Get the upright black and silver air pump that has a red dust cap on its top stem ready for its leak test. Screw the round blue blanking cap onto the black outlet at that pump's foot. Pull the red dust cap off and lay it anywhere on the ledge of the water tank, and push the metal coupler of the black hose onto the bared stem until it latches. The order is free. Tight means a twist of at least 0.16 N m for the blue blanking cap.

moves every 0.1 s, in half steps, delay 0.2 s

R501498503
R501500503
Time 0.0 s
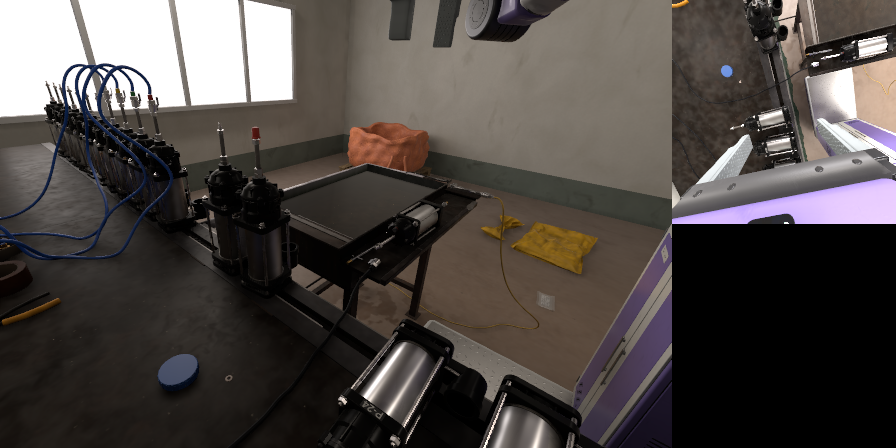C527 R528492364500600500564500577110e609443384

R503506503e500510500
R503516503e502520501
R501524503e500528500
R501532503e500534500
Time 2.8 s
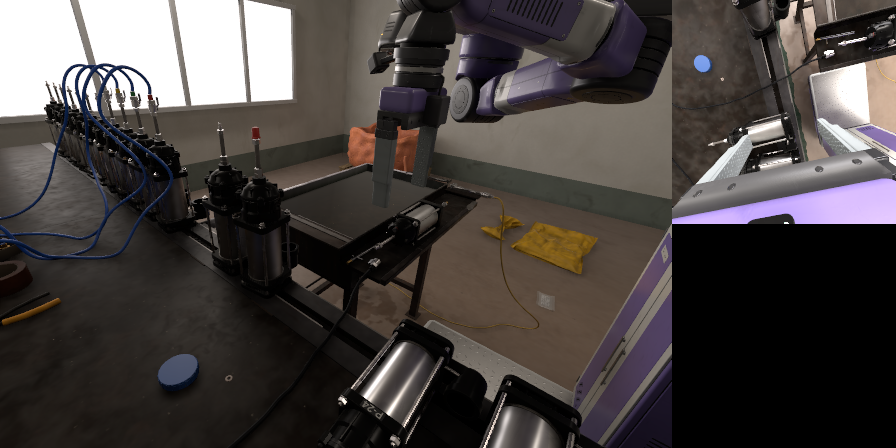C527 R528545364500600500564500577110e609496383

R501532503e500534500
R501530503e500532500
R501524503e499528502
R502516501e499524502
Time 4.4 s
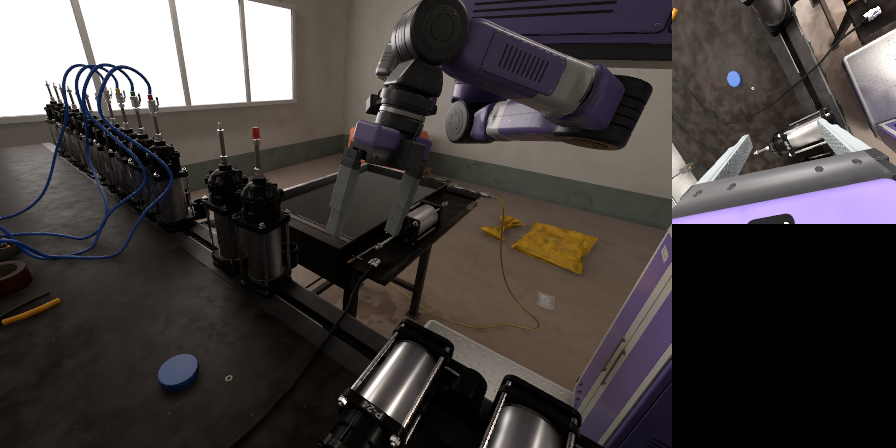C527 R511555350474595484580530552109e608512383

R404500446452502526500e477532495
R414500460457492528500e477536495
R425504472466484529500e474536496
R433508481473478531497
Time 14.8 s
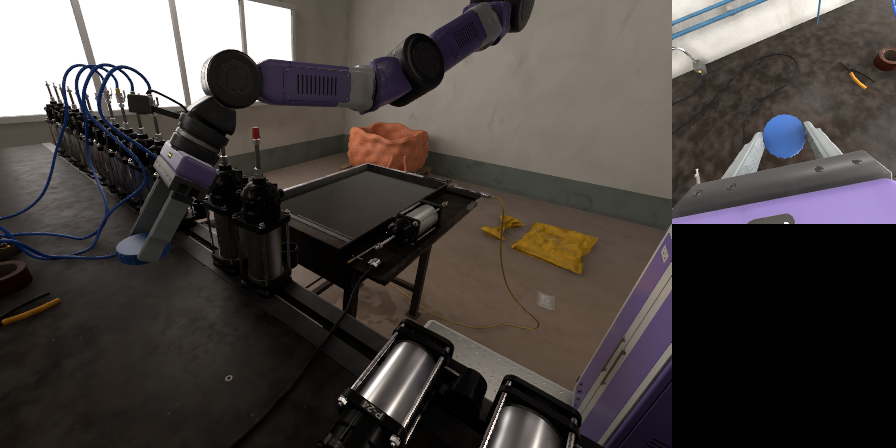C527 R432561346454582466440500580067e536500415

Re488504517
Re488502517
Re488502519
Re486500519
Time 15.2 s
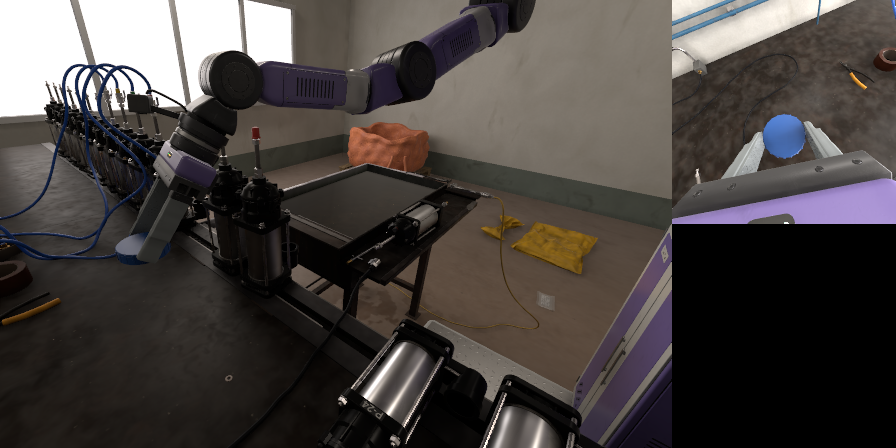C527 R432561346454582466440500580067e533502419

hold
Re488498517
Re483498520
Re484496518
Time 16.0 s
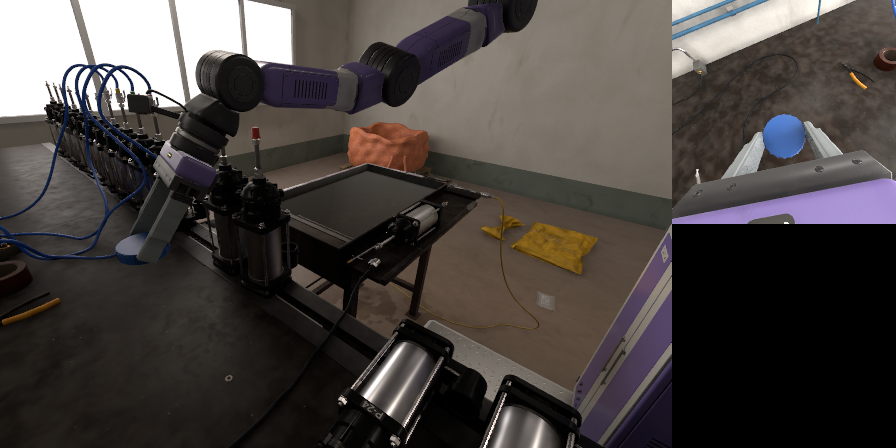C527 R432561346454582466440500580067e527501427

R540514532
R556522541
R564526550500502500500e534592565
R572532557
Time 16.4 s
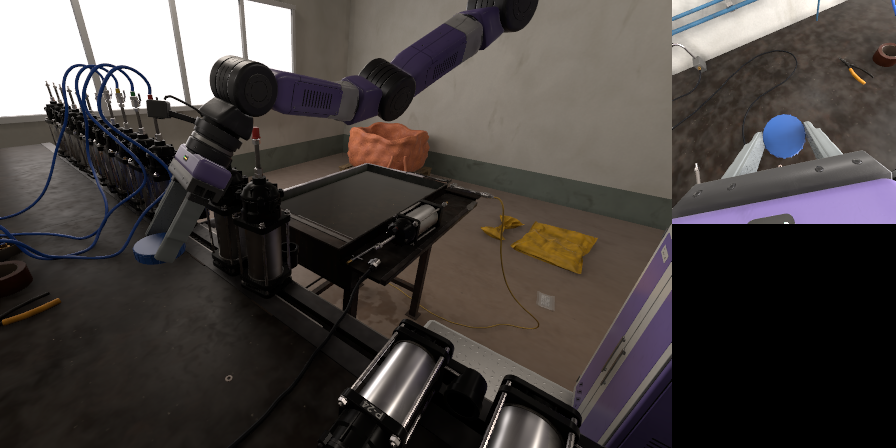C527 R437563350454582466440500580067e528509433

R577536560500502500500
R579536561500502500500
R579536563
R577534562500502500500
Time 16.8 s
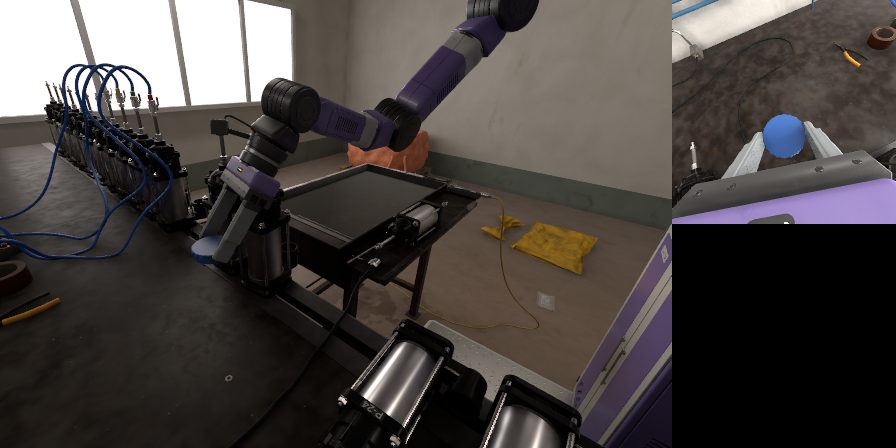C527 R455572364454582466441500581067e541534451

R577534562500504500500
R577536562
R577536562
R572536565
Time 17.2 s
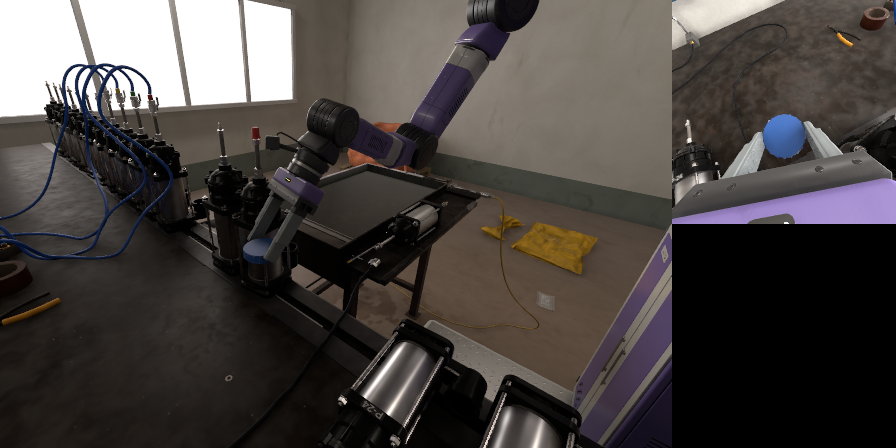C527 R472580377453582466442501582067e559548461

R562534568502500501500
R552534573502496501500
R539534580502492501500
R528534583500488500500
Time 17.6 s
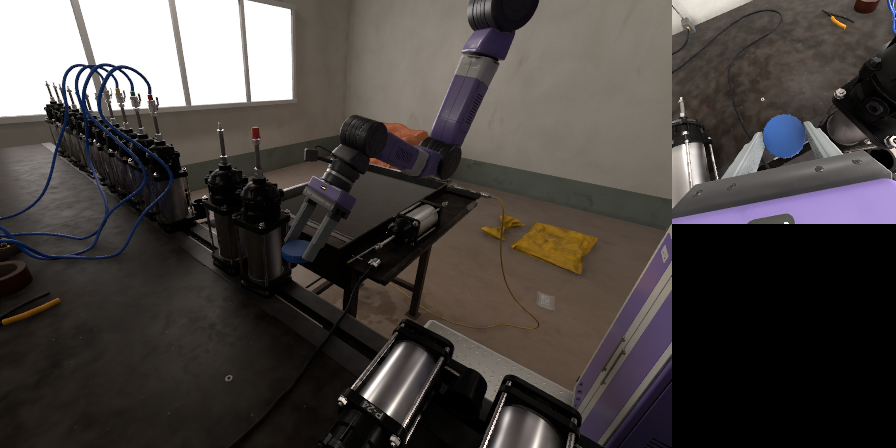C527 R486588391454582466441500581067e580555469

R516534587500484500500
R504532592502482501500
R498530592502480501500
R494530591501478498500
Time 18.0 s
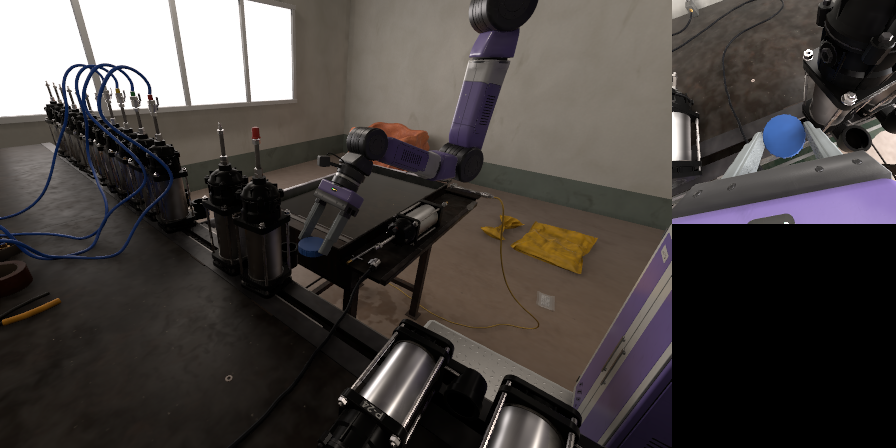C527 R490595407457582461433500575067e592557472

R492526577501476498500
R490518558500474500500
R487514542500470500500
R480512536500462500500
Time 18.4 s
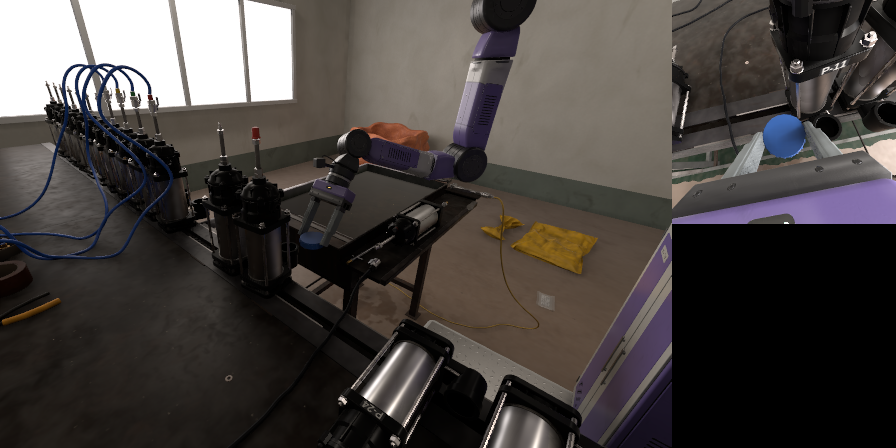C527 R489601425465582455421500562067e596558473

R474510527502454501500
R472508521502446501500
R471506512500440500500
R468504507500438500500
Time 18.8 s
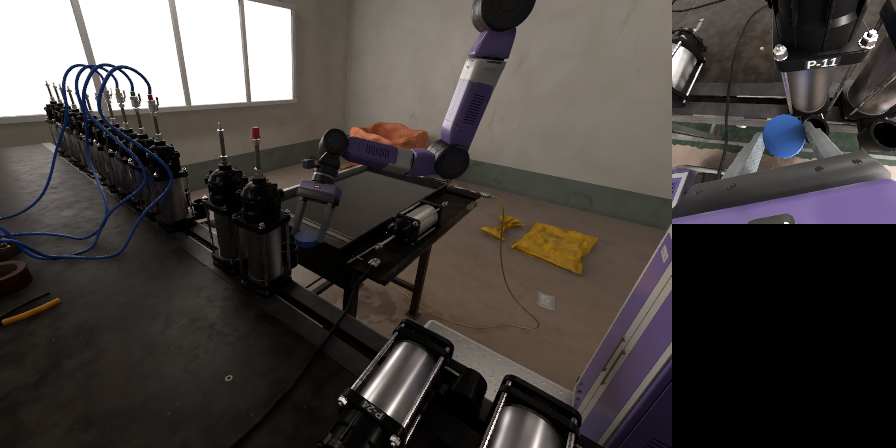C527 R484604432480582446406500535067e585557476

R469504505500440500500
R473502506502444501500
R475502505502448501500
R475502507500450500500
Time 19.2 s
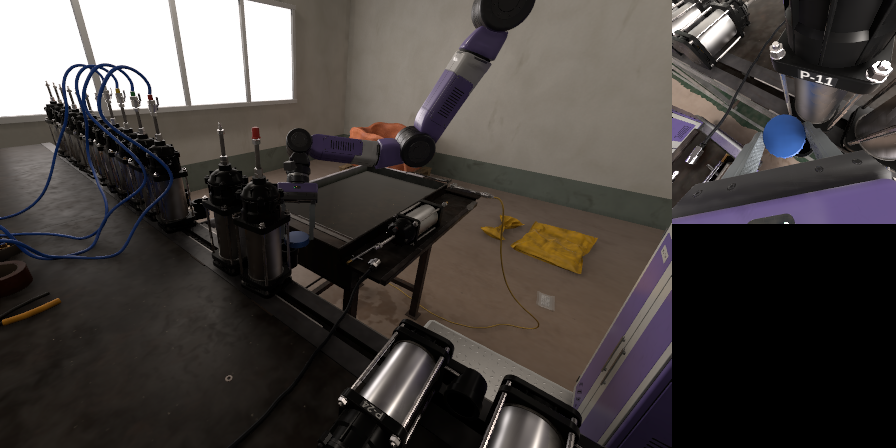C527 R476606434509582443401500484067e555547481

R482498505500466500500
R493496502502486501500
hold
R501498503499500502500
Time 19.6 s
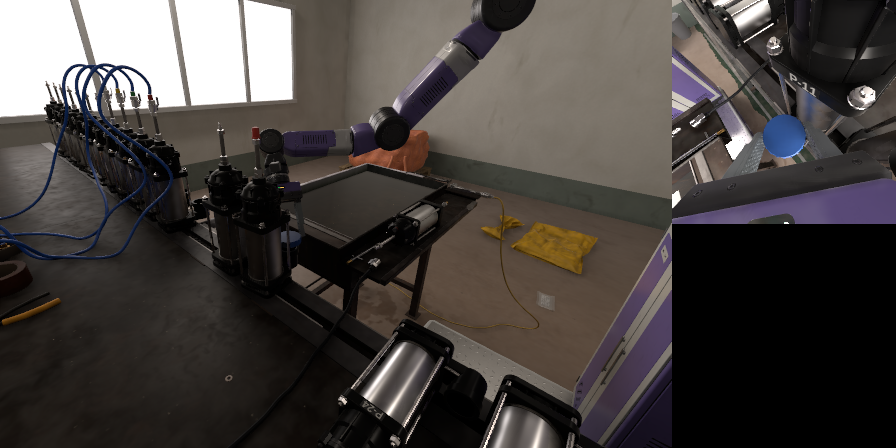C527 R472606434524582447408500460067e540537482

hold
hold
R500508506491500495500
R496516511482500492500
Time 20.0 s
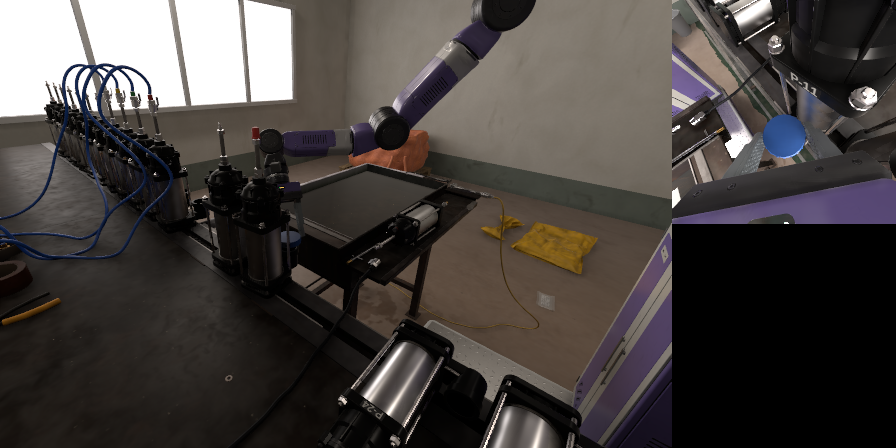C527 R472607435523582447409500459067e540537482

R495514509483500493500
R501510504490500497500
R502508501
R503504499
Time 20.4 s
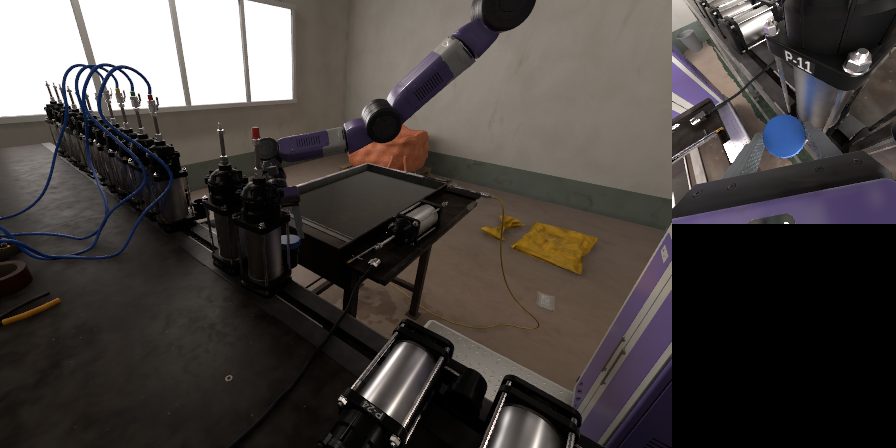C527 R471610436527575439409500459067e534532482

R504500495502500501500
R504498495504500501500
R504498495508500502500
R505498497508500502500
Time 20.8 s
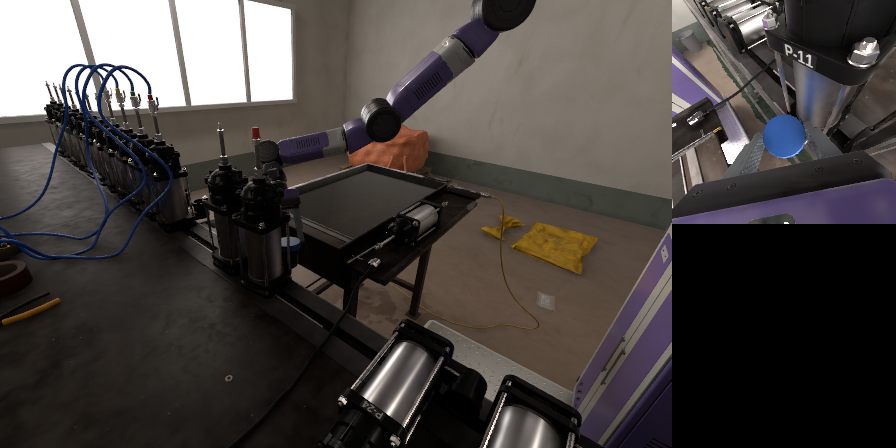C527 R472611436527575439409500459067e534532482

R505498497507500504500
R505498497505500504500
R504500499506500502500
R503502499506500502500
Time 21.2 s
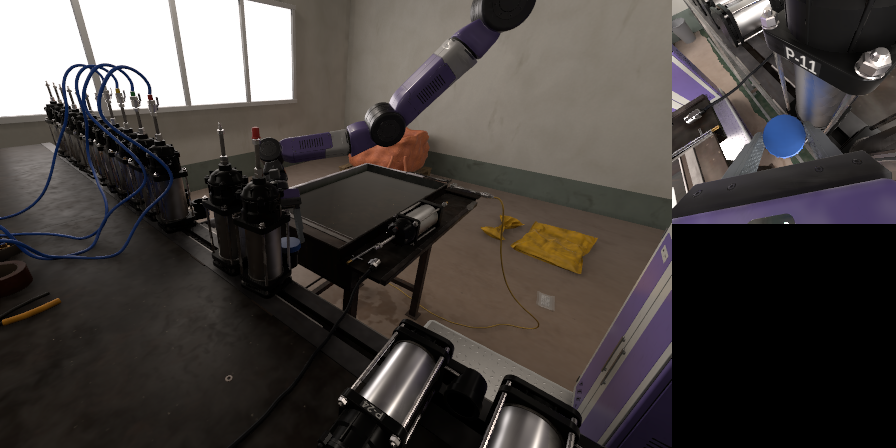C527 R472612435524579444409499459067e537535482

R502504501
R502506501502500501500
R502504501502500501500
R502502501
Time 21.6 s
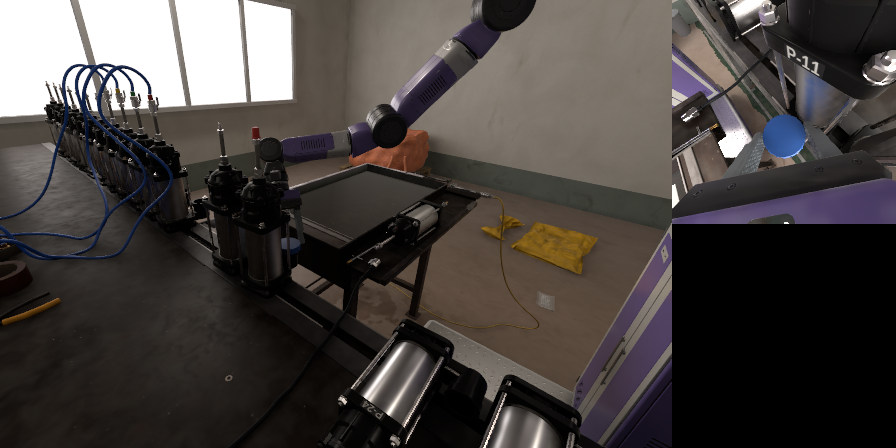C527 R472613435523581447409500459067e538536481

hold
hold
R502498501500522500508
R502496501500546500500
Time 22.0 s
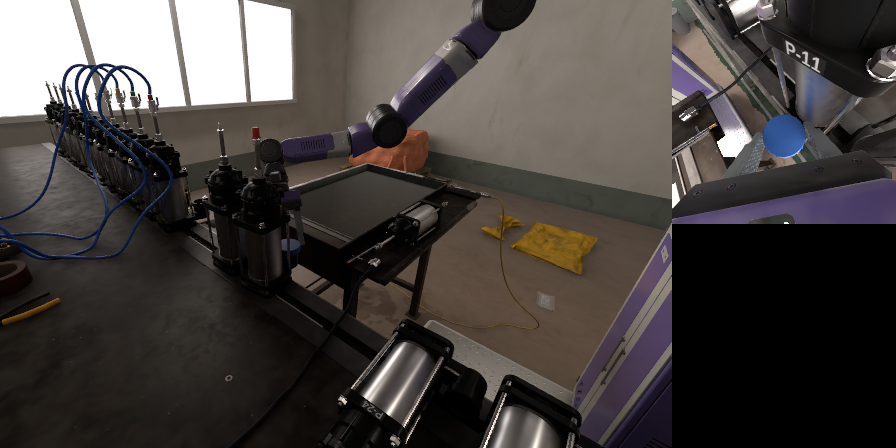C527 R472613435523582447409500459067e538536481

R500496500500562500500
R500496500498570499500
R500496500498574499500
R500496500498574499500
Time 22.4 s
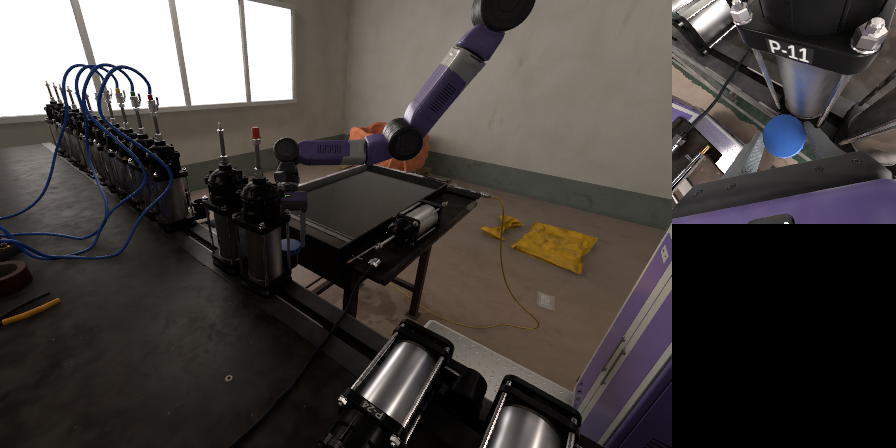C527 R471613435503582443400500494067e551545482

R499496502498574499500
R499496502498574499500
R499496502500574500500
R499496502500574500500
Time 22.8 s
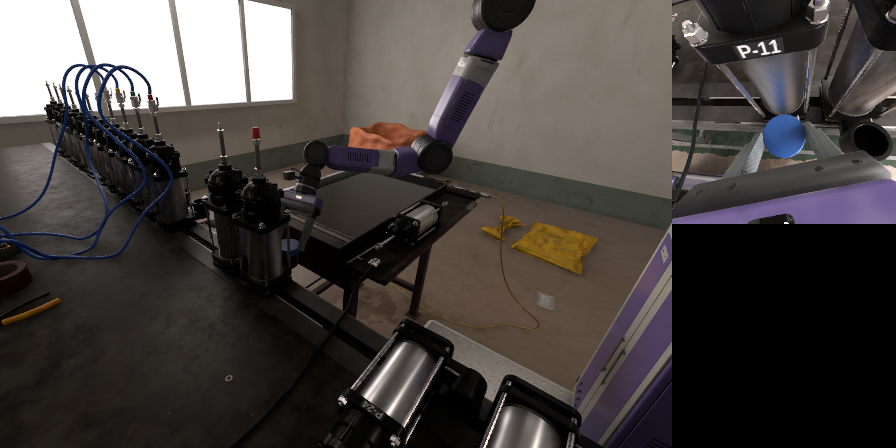C527 R471613435468582452416500555067e577555477

R499496502498574499500
R499496504497574501500
R499496502497564501500
R499496502498550499500
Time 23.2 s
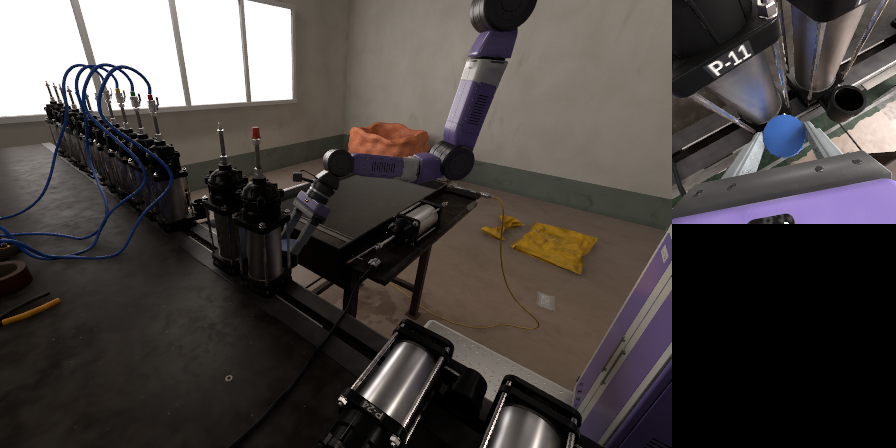C527 R471613436450582473452499588067e587557475

R499496502498530499500
R499496502498512499510
hold
hold
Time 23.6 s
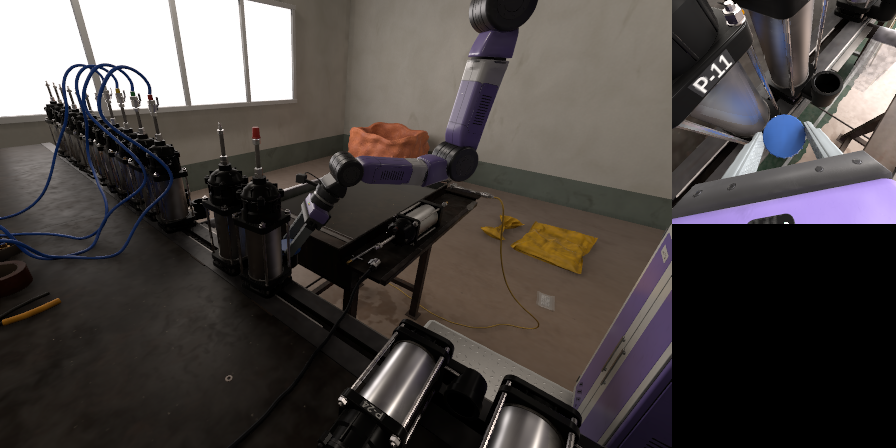C527 R471613436444582490482500598067e589557473

hold
R503498499499496502500
R503498499499472502500
R503498499500446500500
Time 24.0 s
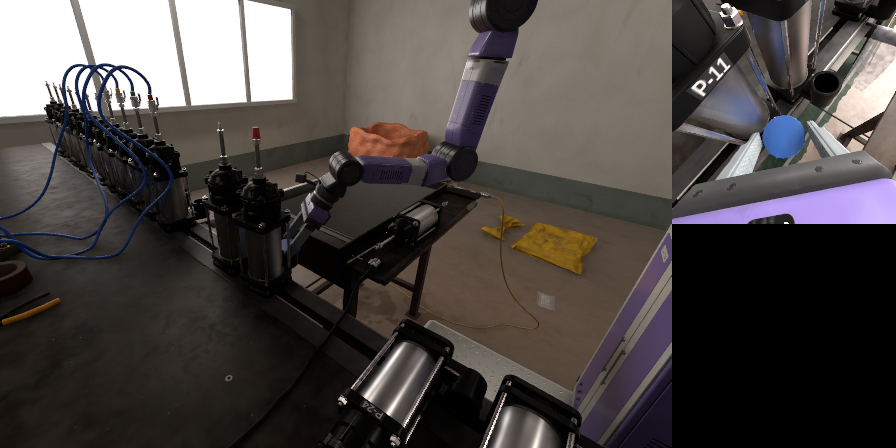C527 R470613436443582489481500598077e589557473

R503498499500430500500
R503498499500424500500
R501496498500418500500
R503496497500410500500
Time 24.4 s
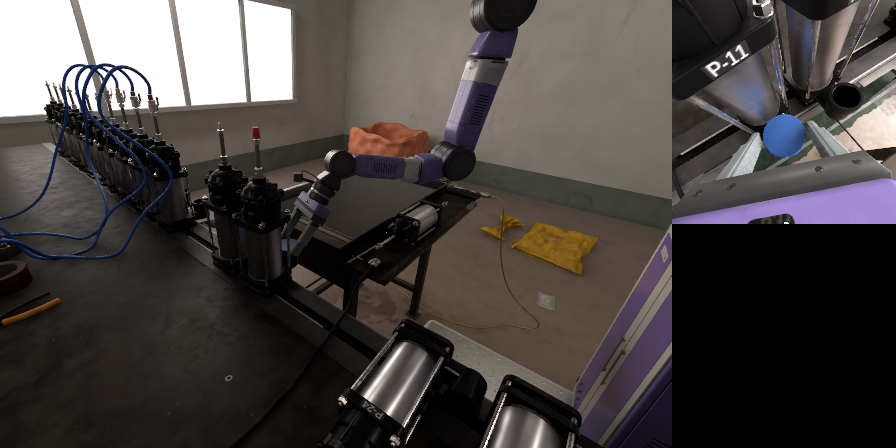C527 R471614436452582468444500583077e588557474

R504496499498406499500
R504498499499406497500
R504496499501412498500
R504496501500424500497
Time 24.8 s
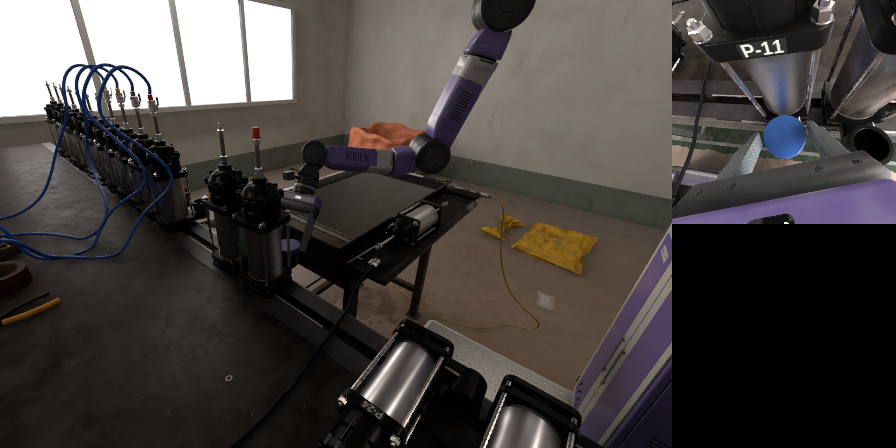C527 R471613435482581445405500530077e571554479

R505496504500450500496
R503496503500478500497
hold
R502496501502500501497
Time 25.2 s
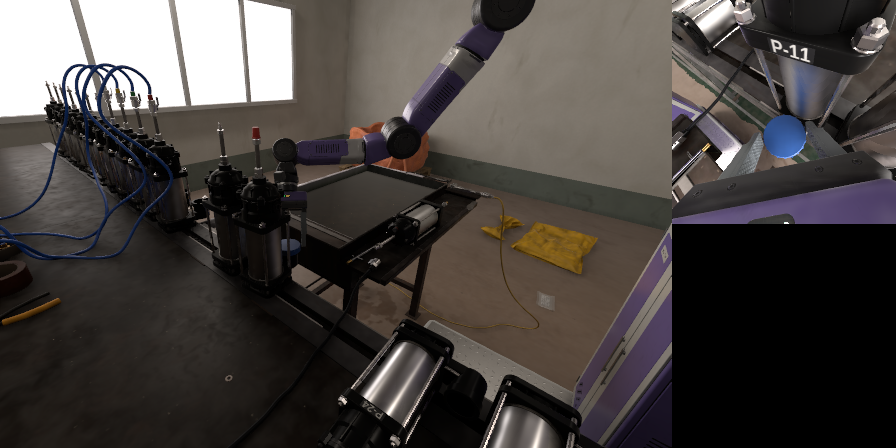C527 R472613435510581443401500483071e550544482

hold
R502498501500500500497
hold
hold
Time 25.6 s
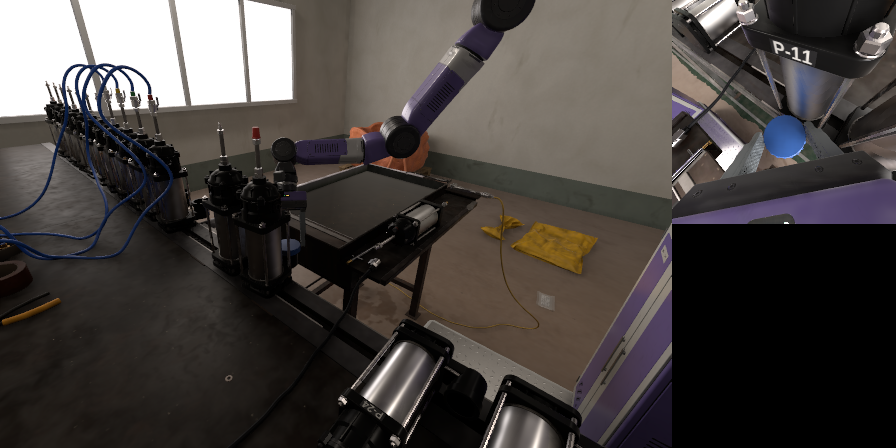C527 R471613435510582443402500482068e549543482

R502498501500514500500
R502498501500536500500
R500498500500556500500
R500500500501570498500
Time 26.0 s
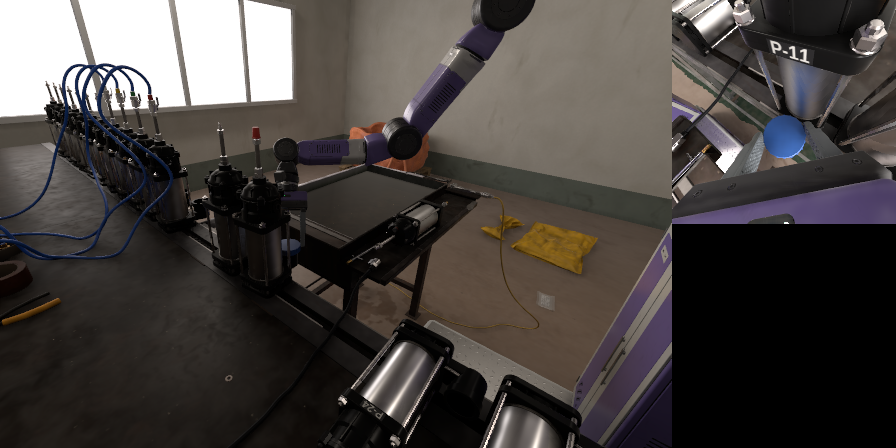C527 R471613435505582443401500490067e550544482

R500500500501576498500
R500500500498576499500
R500500500498576499500
R499500502498578499500
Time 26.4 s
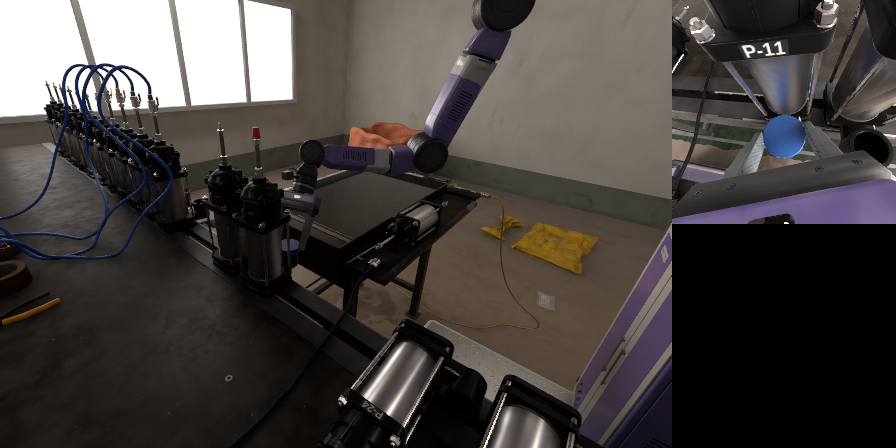C527 R471613435476582448409499541068e570553479

R499498502498578499500
R499498502498576499500
R499498502498568499500
R499498502498558499500
